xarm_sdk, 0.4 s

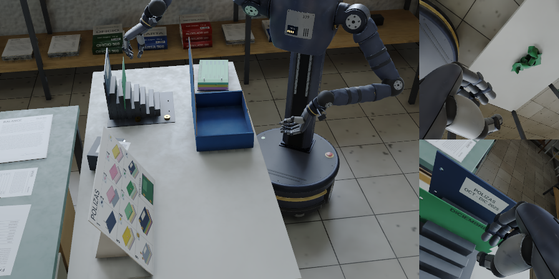R 557 -574 1043, 10 3 -99, 50 -87 2, 16, tips 15 31 124, 21 62 126, 4 62 126, -12 63 122, -27 65 109. L 389 42 737, 33 -92 -21, 7 -20 98, 24, tips 15 -28 124, 21 -66 125, 4 -66 125, -12 -67 122, -28 -69 109. Base. Camera 2092 494 2046, -71 -34 -62, -42 91 -2
right.set_servo_cartesian([556.7, -573.8, 1043.5, 178.7, -5.7, 30.0])
right.set_gripper_position(143)
right.move_thumb(15.0, 31.2, 124.5)
right.move_index(20.7, 62.3, 125.5)
right.move_middle(3.9, 62.4, 125.6)
right.move_ring(-12.1, 62.6, 121.6)
right.move_little(-27.1, 65.2, 109.0)
left.set_servo_cartesian([389.1, 41.9, 736.6, 102.1, -0.1, 19.7])
left.set_gripper_position(210)
left.move_thumb(15.3, -27.6, 123.9)
left.move_index(20.8, -66.4, 125.1)
left.move_middle(3.9, -66.4, 125.3)
left.move_ring(-12.3, -66.6, 121.9)
left.move_little(-27.9, -69.2, 108.7)
base.move(0.0, 0.0, 0.0)

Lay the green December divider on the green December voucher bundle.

right.set_servo_cartesian([613.6, -597.7, 1046.5, 170.1, -5.7, 30.8])
right.set_gripper_position(145)
right.move_thumb(14.9, 31.7, 124.3)
right.move_index(20.7, 62.5, 125.6)
right.move_middle(3.9, 61.7, 125.1)
right.move_ring(-12.2, 62.6, 121.6)
right.move_little(-27.2, 65.2, 109.0)
left.set_servo_cartesian([389.1, 41.8, 736.9, 102.1, -0.1, 19.6])
left.set_gripper_position(212)
left.move_thumb(15.4, -27.4, 124.0)
left.move_index(20.7, -66.5, 125.1)
left.move_ring(-12.2, -66.6, 121.8)
left.move_little(-28.0, -69.2, 108.7)
